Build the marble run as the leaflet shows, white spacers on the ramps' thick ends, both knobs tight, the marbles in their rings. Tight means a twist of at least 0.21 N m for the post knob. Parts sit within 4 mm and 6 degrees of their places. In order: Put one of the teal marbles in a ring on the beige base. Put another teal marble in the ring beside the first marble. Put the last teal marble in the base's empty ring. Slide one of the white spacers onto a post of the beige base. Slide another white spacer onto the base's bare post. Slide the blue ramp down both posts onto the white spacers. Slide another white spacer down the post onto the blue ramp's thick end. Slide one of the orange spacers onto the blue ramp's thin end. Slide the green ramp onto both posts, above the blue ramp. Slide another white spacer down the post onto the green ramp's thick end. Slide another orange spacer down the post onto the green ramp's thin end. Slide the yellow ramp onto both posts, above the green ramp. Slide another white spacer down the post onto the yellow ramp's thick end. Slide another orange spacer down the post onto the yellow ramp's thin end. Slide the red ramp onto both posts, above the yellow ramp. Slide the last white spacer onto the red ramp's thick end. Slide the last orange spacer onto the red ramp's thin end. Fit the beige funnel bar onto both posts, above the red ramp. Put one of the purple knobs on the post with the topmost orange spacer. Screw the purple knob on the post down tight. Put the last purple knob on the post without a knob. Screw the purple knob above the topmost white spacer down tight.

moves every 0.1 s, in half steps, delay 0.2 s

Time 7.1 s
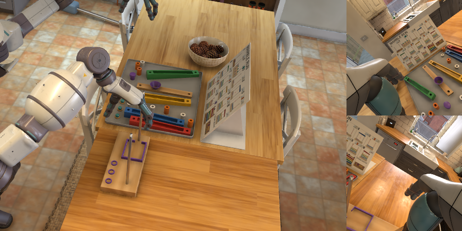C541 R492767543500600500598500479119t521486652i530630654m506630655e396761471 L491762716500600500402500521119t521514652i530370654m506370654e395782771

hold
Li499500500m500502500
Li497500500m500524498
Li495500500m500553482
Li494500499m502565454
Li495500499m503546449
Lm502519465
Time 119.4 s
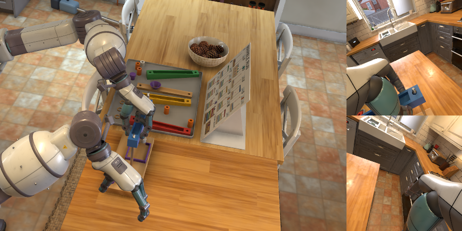C541 R495766456500600500585500447119t521486652i530630654m506630655e379772441 L500773533497598479402500517015t522468653i523421655m509445579e446752657

L501536498
L503540497
L503542497
L501538498
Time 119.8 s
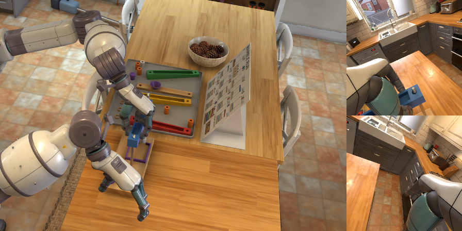C541 R495766456500600500585500447119t521486652i530630654m506630655e379772441 L500774533497598479402501517015t522468652i523421655m509445579e447753657

L501540498
L501540498
L501532498
hold
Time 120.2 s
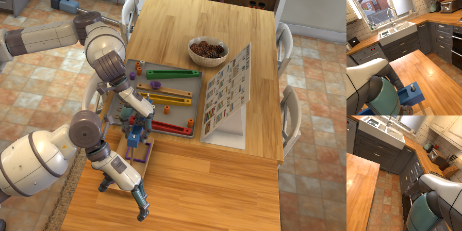C541 R495766456500600500585500447119t521486652i530630654m506630655e379772441 L500777533497598479402500517015t522468652i523421655m509445579e447754658

hold
hold
L504504499500500500500
hold
hold
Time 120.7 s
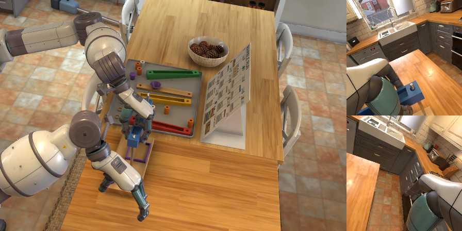C541 R495766456500600500585500447119t521486652i530630654m506630655e379772441 L500777533497598479402500517015t522468652i523421655m509445579e447754658

hold
hold
hold
L502502499
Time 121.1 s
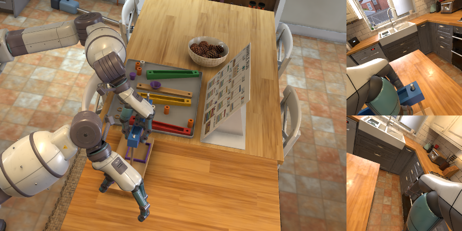C541 R495767456500600500585500447119t521486652i530630654m506630655e379772441 L500777533497598479401501517015t522468653i523421655m509445579e447754658

hold
hold
hold
Lt502476493i504523492
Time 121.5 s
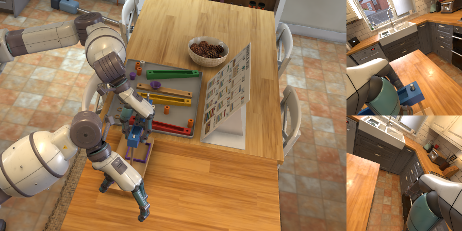C541 R495767456500600500585500447119t521486652i530630654m506630655e379772441 L500777533497598479401501517015t522469653i523421655m509445579e447754658

Lt500492498i501508498
Lt500501500i500499500
hold
Li500499500
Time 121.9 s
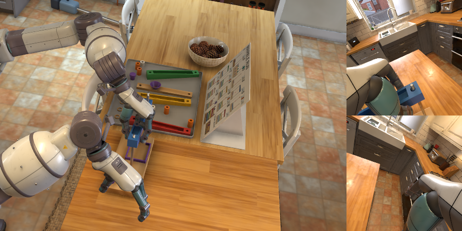C541 R495767456500600500585500447119t521486652i530630654m506630655e379772441 L500777533497598479401501517017t522470653i523421655m509445579e447754658

Lt500500499
Lt500502500i500498500
Lt500505500i499492500m500501504
Lt500508501i499489500m500501508
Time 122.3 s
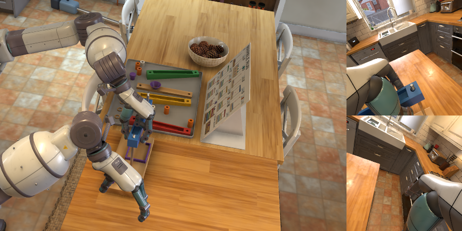C541 R495767456500600500585500447119t521486652i530630654m506630655e379772441 L500777533497598479402501517020t522472652i523418655m509445579e447754658

Lt500504501i499492500m500502509
Lt499500500m499500508
Lm499499506
hold
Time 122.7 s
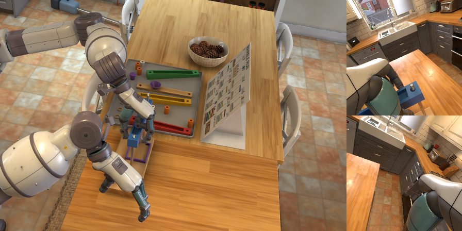C541 R495767456500600500585500447119t521486652i530630654m506630655e379772441 L500777533497598479402501517030t522477653i522408655m509447589e447754658

Lt500499500
Lm500500502
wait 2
L503506512502500501500
L505508526
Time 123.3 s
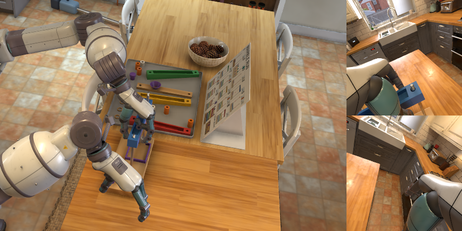C541 R495767456500600500585500447119t521486652i530630654m506630655e379772441 L500777533497598479402501517028t521476653i522408655m508446593e447754658

L506504536502500501500
L507498540504500501500
L507496538508500500500
L507498538512498499500
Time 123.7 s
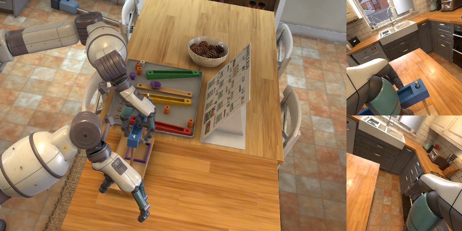C541 R495767456500600500585500447119t521486652i530630654m506630655e379772441 L501777538497598481402500517028t521476653i522408655m508446593e447755662

L504502536514498498500e493482512
L504502536516500498500e492482515
L506502536514500498500e493484512
L507504531512500499500
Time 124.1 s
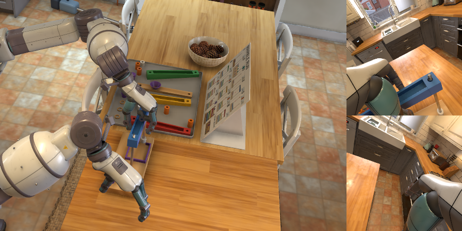C541 R495767456500600500585500447119t521486652i530630654m506630655e379772441 L503777547498600490401500517028t521476653i522408655m508446593e446752665

hold
L502500506
hold
hold
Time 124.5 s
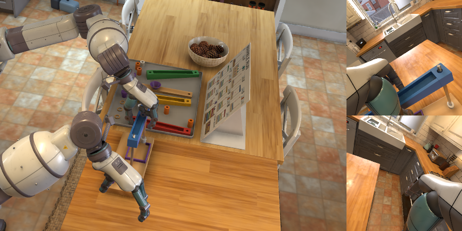C541 R495767456500600500585500447119t521486652i530630654m506630655e379772441 L503778552499600496401499517028t521476653i522408655m508446593e445751667

hold
hold
L498492501
L498486501
L498482499
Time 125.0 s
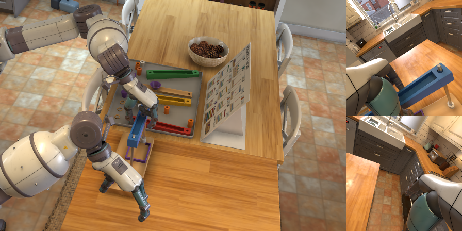C541 R495767456500600500585500447119t521486652i530630654m506630655e379772441 L503777552499600496401499517028t521476653i522408655m508446593e445751667

L499484498
L500490500
hold
hold
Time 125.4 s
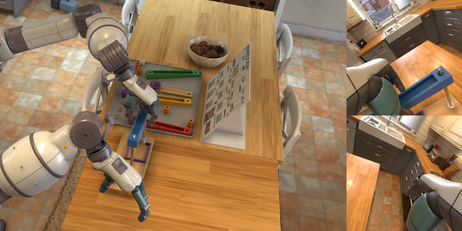C541 R495767456500600500585500447119t521486652i530630654m506630655e379772441 L503774552499600496401499517028t521476653i522408655m508446593e445749666

L500500500
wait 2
Lt500497500i500504500
Lt500496500i500505500
Lt500496500i500505500
Lt500496500i501505500
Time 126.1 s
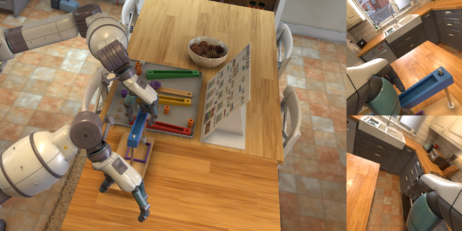C541 R495767456500600500585500447119t521486652i530630654m506630655e379772441 L503774552499600496401499517026t521474653i522410655m508446593e445749666

Lt500497500i501505500
Lt500497500i501505500
Lt500496500i500505500
Li500505500
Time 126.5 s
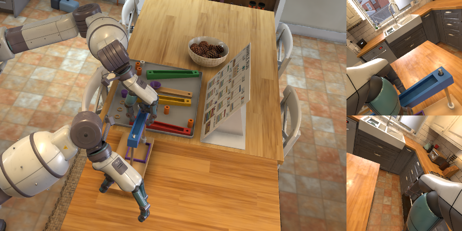C541 R495767456500600500585500447119t521486652i530630654m506630655e379772441 L503774552499600496401499517019t521470653i523416655m508446593e445749666

Lt500495499i500506499m500500499
Lt501484496i502517495m500500496
Lt502473492i504527490
Lt503471491i505528489m500500496
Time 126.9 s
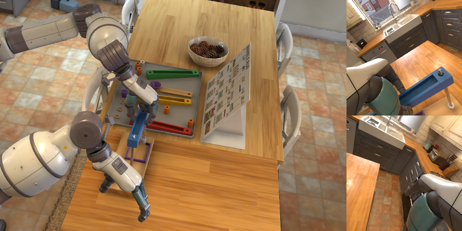C541 R495767456500600500585500447119t521486652i530630654m506630655e379772441 L503774552499600496401499517015t521468653i523419655m508446591e445749666

Lt503470490i505530489m500500496
Lm500500496
Lm500500496
Lm500500496
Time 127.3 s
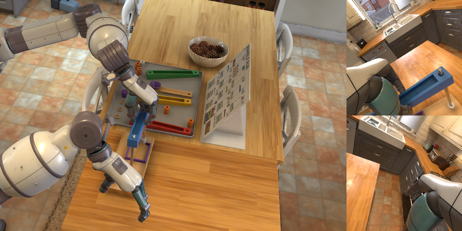C541 R495767456500600500585500447119t521486652i530630654m506630655e379772441 L503774552499600496401499517014t522467653i523419655m508446586e445749666

hold
L500498500m500500496
L499494498504500499500
L499492498506500498500
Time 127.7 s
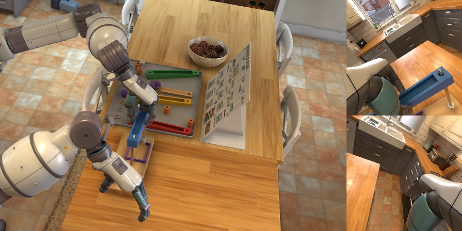C541 R495767456500600500585500447119t521486652i530630654m506630655e379772441 L503774552499600496401499517014t522467653i523419655m509446582e445749666

L499490498508500498500m500499498
L499488498
hold
L499500502
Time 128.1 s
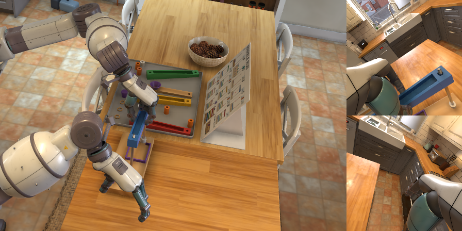C541 R495767456500600500585500447119t521486652i530630654m506630655e379772441 L503774551499600500401499517015t521467653i523419655m509445579e445748664

hold
hold
hold
hold
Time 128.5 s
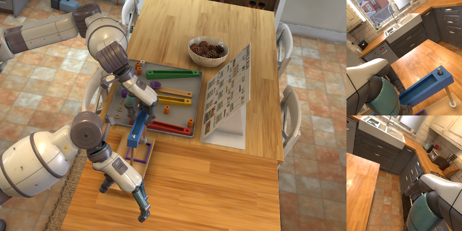C541 R495767456500600500585500447119t521486652i530630654m506630655e378772441 L503774551500600500401500517015t521467653i523419655m509445579e445748664

hold
L498498501500500500500
hold
hold
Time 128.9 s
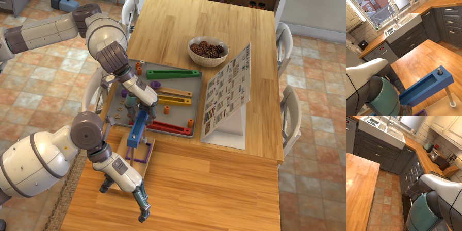C541 R495767456500600500585500447119t521486652i530630654m506630655e379772441 L503774551500600500401500517015t521467653i523419655m509444579e445748664

hold
hold
hold
hold
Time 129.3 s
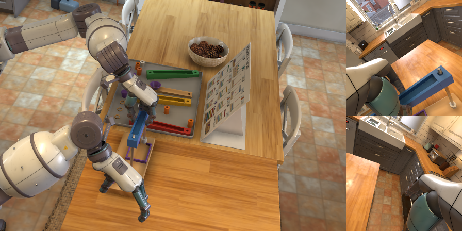C541 R495767456500600500585500447119t521486652i530630654m506630655e379772441 L503774551500600499401500517014t521467653i523419655m509445579e445748664

hold
hold
Lt501482495i503519494
Lt500497499i500503499
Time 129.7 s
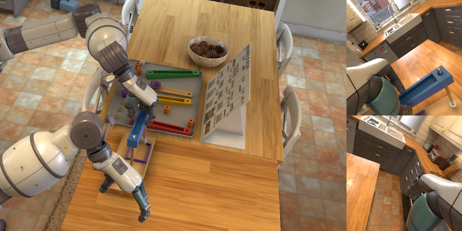C541 R495767456500600500585500447119t521486652i530630654m506630655e379772441 L503774551500600499401500517014t521467653i523419655m509444579e445748664

Lt500501500i500499500
hold
Lt500501500i500501500
L500500500t500501500i500501500
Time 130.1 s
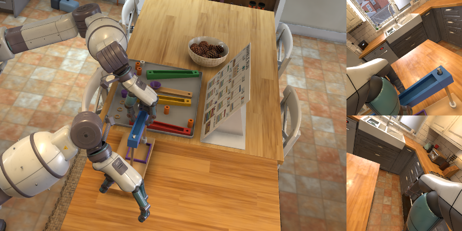C541 R495767456500600500585500447119t521486652i530630654m506630655e379772441 L503774551500600500401500517018t521468653i523416655m509444579e445748664

Lt500504500i499498500
Lt500507500i499493499m500501506
Lt500505500i499492499m500502509
Li499496499m500502509
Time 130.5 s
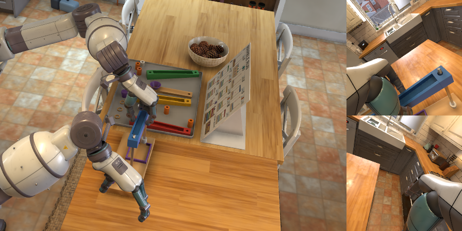C541 R495767456500600500585500447119t521486652i530630654m506630655e379772441 L503774551500600500401500517023t521472653i522413655m509445580e445748664

Lm500500507
Li500501500m500499505
Lm500500503
Lm500499502
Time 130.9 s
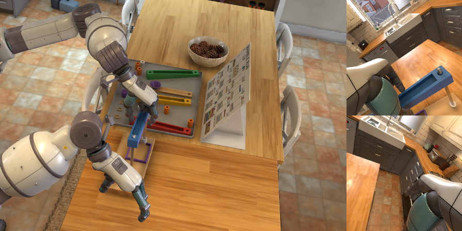C541 R495767456500600500585500447119t521486652i530630654m506630655e379772441 L503774551500600500401500517027t521474653i522409654m509446591e445748664

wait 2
L503502518498500501500
L507504538496500501500
L510506549494500502500
L511506547494502502500
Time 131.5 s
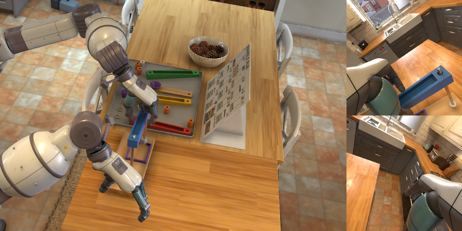C541 R495767456500600500585500447119t521486652i530630654m506630655e378772441 L503774553500600499401500517027t521475653i522409654m509446593e445749668

L510506543496502501500
L508504535496502501500e496506537
L506502519
hold
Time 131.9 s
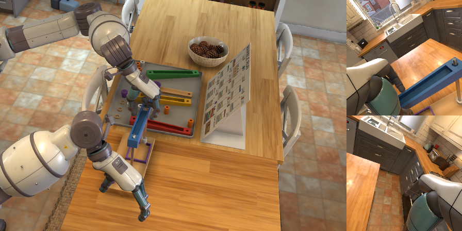C541 R495767456500600500585500447119t521486652i530630654m506630655e379772441 L506775563499600495402500518027t521475653i522409654m509446593e444753677

hold
hold
L500502500
hold
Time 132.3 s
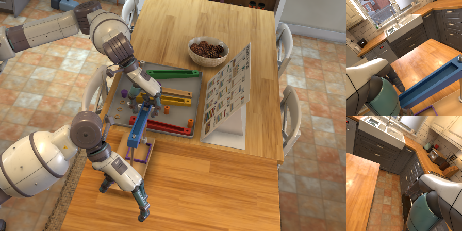C541 R495767456500600500585500447119t521486652i530630654m506630655e379772441 L506775564499600494402500518027t521475653i522409654m509445593e444752678

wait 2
Lt500499500
Lt500496500i500504500
hold
Lt500496500
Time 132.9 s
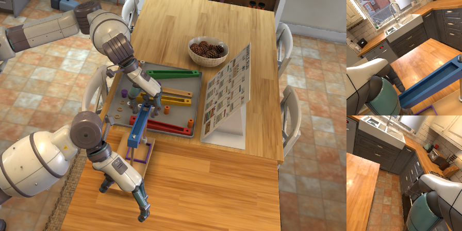C541 R495767456500600500585500447119t521486652i530630654m506630655e379772441 L506775564499600495402500518025t521473653i522410654m509446593e444753678

Lt500497500i500504500
Lt500497500
Lt500497500i500504500
Lt500502500i500504500
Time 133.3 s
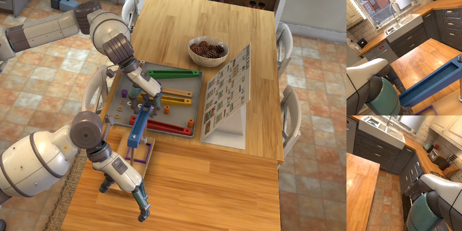C541 R495767456500600500585500447119t521486652i530630654m506630655e379772441 L506775564499600495402500518019t521469653i523415654m509445593e444753678

hold
L500500500t500496499i500503499
Lt501483497i502514497m500500497
Lt503473493i504524492m500501496
Lt503471491i505527490m500500496
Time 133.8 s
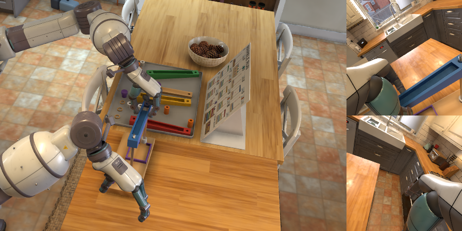C541 R495767456500600500585500447119t521486652i530630654m506630655e379772441 L506775564499600495402500518017t521469653i523418654m509445592e444753678

Lt503471491i505529490m500500496
Lm500500496
Lm500500496
Lm500500496
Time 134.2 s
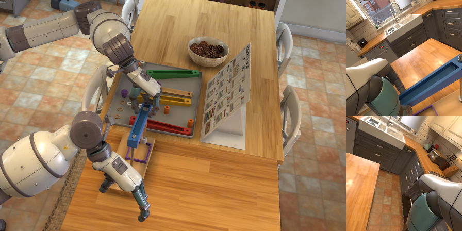C541 R495767456500600500585500447119t521486652i530630654m506630655e379772441 L506775564499600495402500518014t521467653i523419654m509445587e444752678

hold
L500498500502500499500m500500496
L499494498
L499492498504500501500
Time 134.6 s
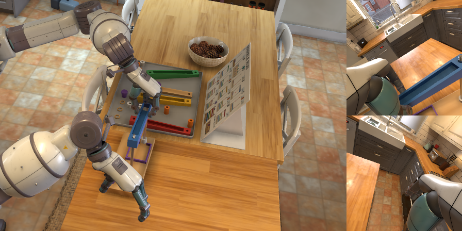C541 R495767456500600500585500447119t521486652i530630654m506630655e379772441 L506775564499600495402500518014t521467653i523419654m509445582e444752678

L499492498504500499500m500499498
L499490498504500499500
L500492500504500499500
L500492500
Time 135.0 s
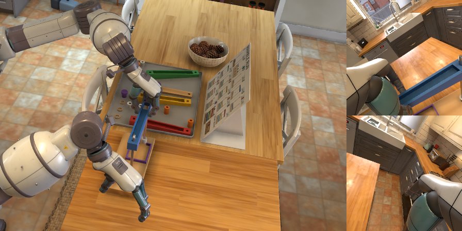C541 R495767456500600500585500447119t521486652i530630654m506630655e379772441 L506774564499600498402500518015t521467653i523419654m509445579e444751676

L500494500504500499500
hold
hold
hold
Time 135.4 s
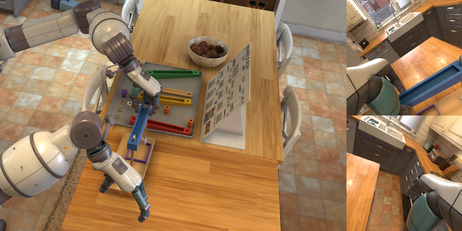C541 R495767456500600500585500447119t521486652i530630654m506630655e379772441 L506773564500600500402500517015t521467653i523419654m509444578e444750675

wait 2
L498498501
L498504501
L498508501
L500512500
L500512500
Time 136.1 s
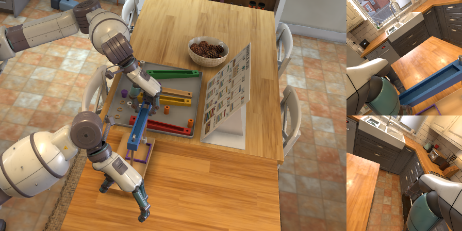C541 R495767456500600500585500447119t521486652i530630654m506630655e379772441 L506774564500600500402500517015t521467653i523419654m509444578e444750675

L500512500
L500510500
L500512500
L500512500
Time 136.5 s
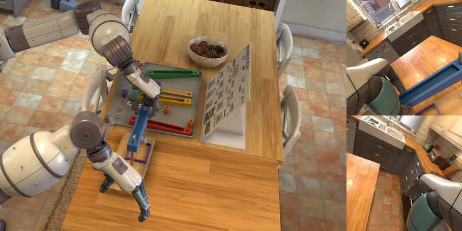C541 R495767456500600500585500447119t521486652i530630654m506630655e379772441 L506777564500600500402500517015t521467653i523419654m509444578e444752675

L500512500
L498512501
L498512501
L500512500
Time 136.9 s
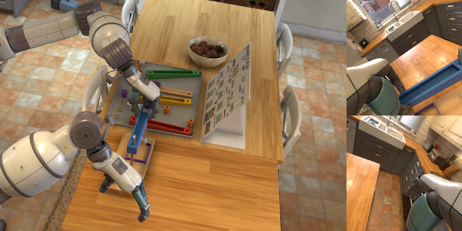C541 R495767456500600500585500447119t521486652i530630654m506630655e379772441 L506779564500600500402500517015t521467653i523419654m509444578e445753676

L500510500
L500512500
L500512500e499500504
L501512502
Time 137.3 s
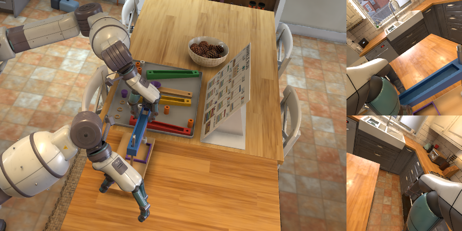C541 R495767456500600500585500447119t521486652i530630654m506630655e379772441 L506781564500600500402500517015t521467653i523419654m509444578e445754676

L500510500
L498510501
L500510500498502501500
L500510500
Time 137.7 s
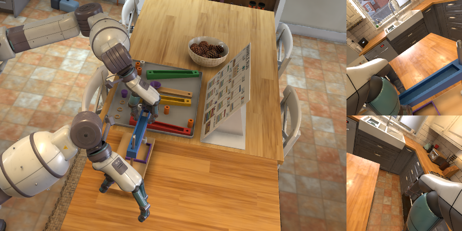C541 R495767456500600500585500447119t521486652i530630654m506630655e378772441 L506784564500600500402500517015t521467653i523419654m509444578e445755677

L500512500
L498512501
L500512500
L500512500
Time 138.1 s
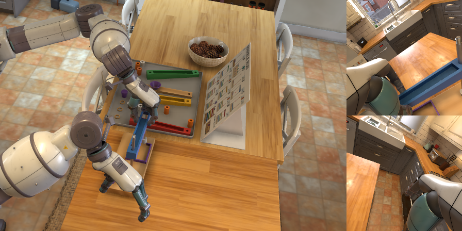C541 R495767456500600500585500447119t521486652i530630654m506630655e378772441 L506786564500600500402500518015t521467653i523419654m509444578e446757678

L500512500
L500512500
L498512501
L498508499
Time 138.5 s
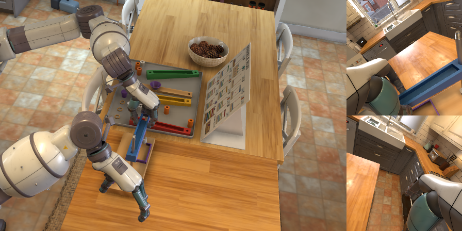C541 R495767456500600500585500447119t521486652i530630654m506630655e378772441 L506789564500600500402500518015t521467653i523419654m509444578e446758678

L499504498500500500500
L500500500
hold
hold
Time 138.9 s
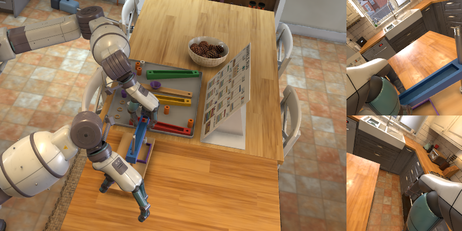C541 R495767456500600500585500447119t521486652i530630654m506630655e378772441 L506791564500600500402500518015t521467653i523419654m509444578e446759678

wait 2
L500504500
L500508500
L500512500t504471491i505528490
L500512500
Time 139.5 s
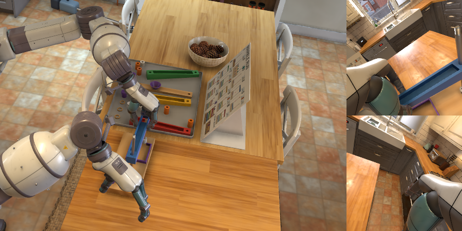C541 R495767456500600500585500447119t521486652i530630654m506630655e378772441 L506791564500600500402500518015t521467653i523419654m509444578e446759678

L500512500
L500510500e499498502
L498512501
L498512501
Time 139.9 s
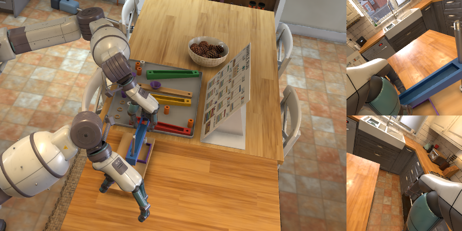C541 R495767456500600500585500447119t521486652i530630654m506630655e379772441 L506794564500600500402500518015t522466653i524419655m509444578e446760678

L500510500
L500510500
L500512500
L500512500
